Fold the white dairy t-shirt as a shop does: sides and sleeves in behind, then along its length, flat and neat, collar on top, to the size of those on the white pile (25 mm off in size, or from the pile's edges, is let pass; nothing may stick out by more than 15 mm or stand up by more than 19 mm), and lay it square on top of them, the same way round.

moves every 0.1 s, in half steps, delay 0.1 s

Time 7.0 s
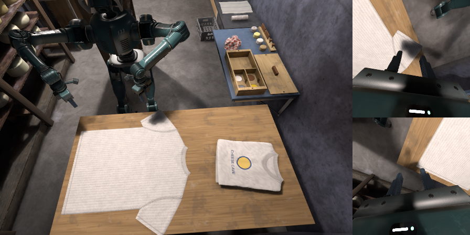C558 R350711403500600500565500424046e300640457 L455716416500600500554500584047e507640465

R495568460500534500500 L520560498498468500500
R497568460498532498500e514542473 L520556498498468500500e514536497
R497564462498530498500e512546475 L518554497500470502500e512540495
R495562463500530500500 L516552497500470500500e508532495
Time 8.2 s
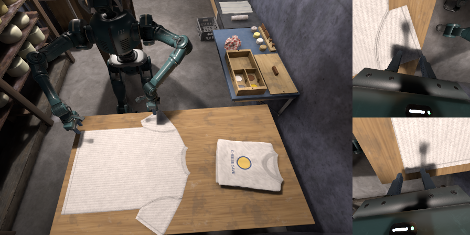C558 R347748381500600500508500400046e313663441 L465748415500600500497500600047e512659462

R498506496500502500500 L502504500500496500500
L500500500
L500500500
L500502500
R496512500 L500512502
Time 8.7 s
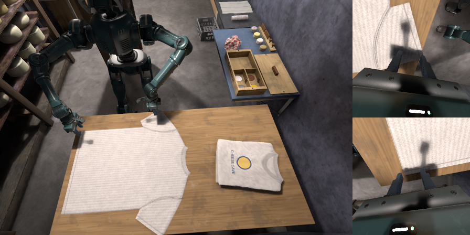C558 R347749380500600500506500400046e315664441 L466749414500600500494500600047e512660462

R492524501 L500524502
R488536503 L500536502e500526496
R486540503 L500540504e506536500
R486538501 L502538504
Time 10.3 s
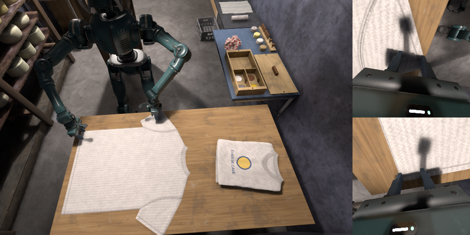C558 R342765381500600500506500400046e315674440 L466765415501600500494500600046e511670460

hold
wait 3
R500504498
R500506498
hold
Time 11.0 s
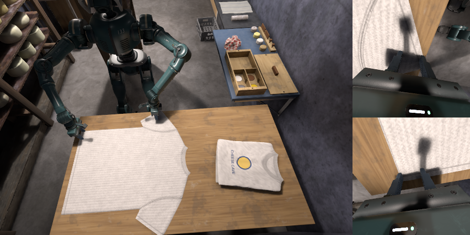C558 R342765381500600500506500400046e316674440 L466765415501600500494500600046e510670460

R500504500
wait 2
R500504498500500500493 L500506498500500500494
R500506494500500500490 L500506496500500500490
R500506494 L500506494
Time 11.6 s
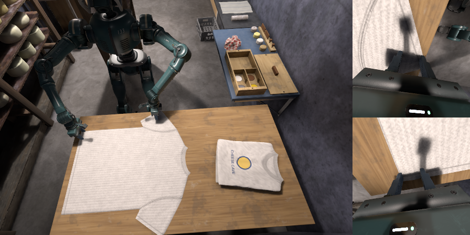C558 R342766381500600500506500400041e316674440 L466765415500600500494500600042e510670460

R500504494502500500492 L502506494500500500492
R501506492 L502506494
R502506494500500500495 L500506494500500500495
R502506496 L501506492
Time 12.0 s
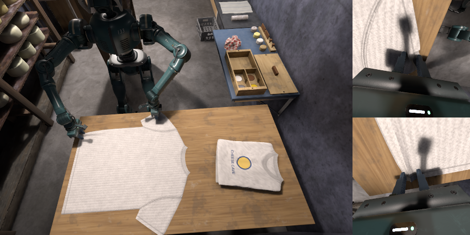C558 R343766379500600500506500400028e317675439 L466765414500600500494500600028e510670459

R500506494502500500494 L503506492500500500494
R500506494 L503506492
R500506494500500500494 L500506494500500500494
R500506494 L500506494
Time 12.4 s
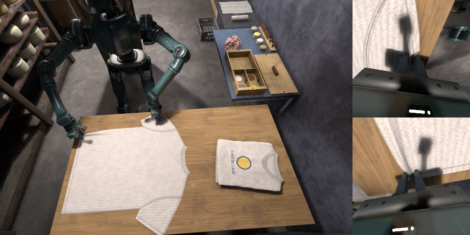C558 R343766378500600500506500400017e318676439 L466765413500600500494500600018e509671459

R500506494500500500494 L500506494500500500494
R501506492502500500494 L501506490500500500494
R501506492 L501506490
R502506494
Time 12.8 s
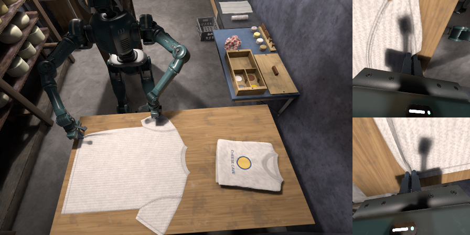C558 R343766376500600500505500400004e320677439 L466765411500600500494500600004e509671458

hold
hold
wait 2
R500500504 L502500504
R499496510 L503492510
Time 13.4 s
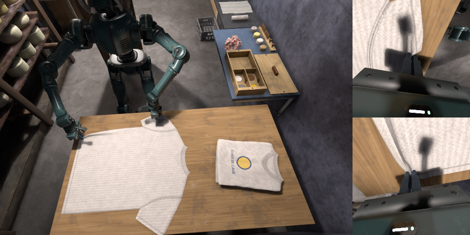C558 R343766376500600500505500400004e321677438 L466765410500600500494500600004e508671458

R499490514 L503484514
R501486518 L501480518
R500486522 L502480520
R502486522 L502480522
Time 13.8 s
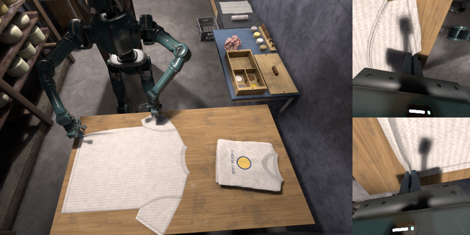C558 R343764379500600500506500400004e317674439 L466762413500600500494500600004e511669460

R502486526 L502480526
R502488530 L502482530
R500490532e471492514 L502484532
R502490532 L502484532
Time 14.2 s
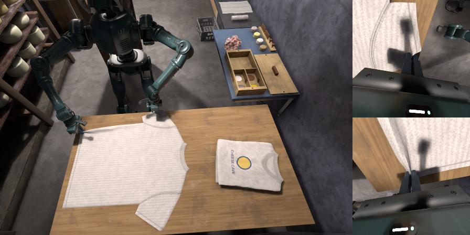C558 R343761384500600500506500400004e312670442 L467758419500600500494500600004e515666464

R501492536 L503488534e515486517
R501492536 L503490536
R501494538 L503492538
R501496540 L503494540e520506524
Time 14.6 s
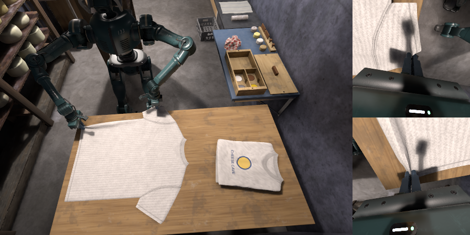C558 R344759392500600500506500400004e306667445 L467755426500600500494500600004e518664468

R503498540e475498516 L503496540e524514528
R503498540e473506518 L503496540e522512528
R501498540e475504518 L503496542
R501498540 L503496540
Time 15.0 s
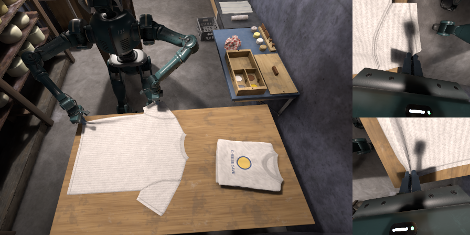C558 R345758401500600500506500400004e301666449 L468754435500600500494500600004e523666474

R503498540 L503498540
R503500540 L503500540
R501500538 L503500538
R501500536 L503500536
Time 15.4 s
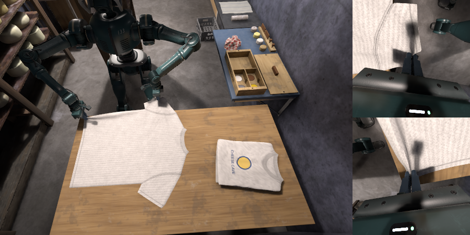C558 R345758410500600500506500400004e296666452 L468753444500600500494500600004e526666479

R501500534 L501500536e518516527
R501500534e485506515 L501500534e516520525
R502500532e483514517 L504500532e512510521
R502500530e485512515 L502498528
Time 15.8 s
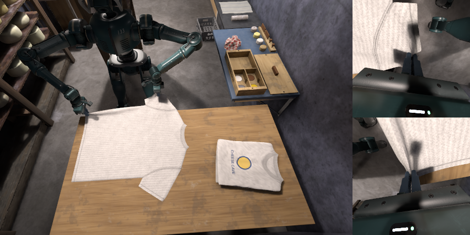C558 R346757417500600500506500400004e293666455 L469753452500600500494500600004e530669484

R502500526 L502498526
R500500524 L502500524e505500512
R500500520 L500500522
R500502520 L500502520
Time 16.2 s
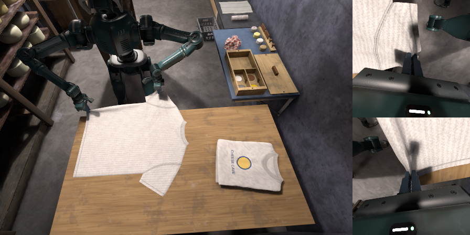C558 R346757423500600500506500400004e290667458 L469753458500600500494500600004e531670488

R501502516 L503502516
R501500512 L501500512
hold
R500500502 L500500502
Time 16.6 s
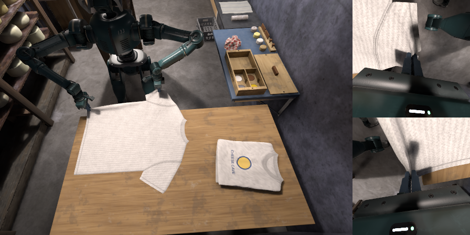C558 R346758427500600500506500400004e289667459 L469753461500600500494500600004e532670490

hold
hold
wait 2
R500496498502500500500 L500488496502500500500
R500492496504500500500 L503476492504500500500
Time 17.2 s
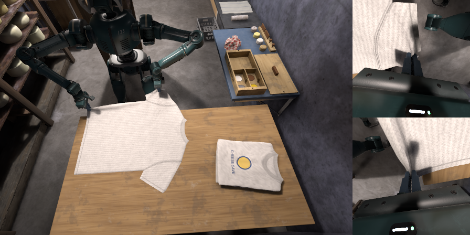C558 R346757427500600501506501400004e289667459 L469753462500600500494500600004e532670491

R500490494506500500500 L503468488506500500500
R501490492506500500500 L501466486506500500500
R501490490506498500500 L499464482506502500500
R501488490508500501500 L502462478508502501500
